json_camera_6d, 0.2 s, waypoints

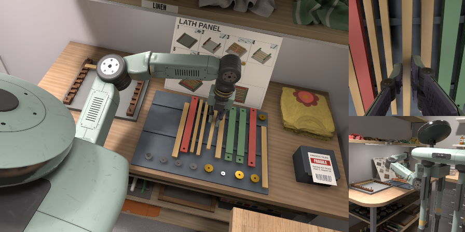R 148 11 1049, -8 63 78, 97 24 -9, 12. Base. Camera 1682, 8 -63 -77
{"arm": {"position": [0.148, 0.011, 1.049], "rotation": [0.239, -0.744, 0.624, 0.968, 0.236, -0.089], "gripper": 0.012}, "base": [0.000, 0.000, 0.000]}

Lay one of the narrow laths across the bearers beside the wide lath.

{"arm": {"position": [0.120, -0.023, 1.036], "rotation": [0.355, -0.710, 0.609, 0.931, 0.325, -0.164], "gripper": 0.000}, "base": [0.000, 0.000, 0.000]}
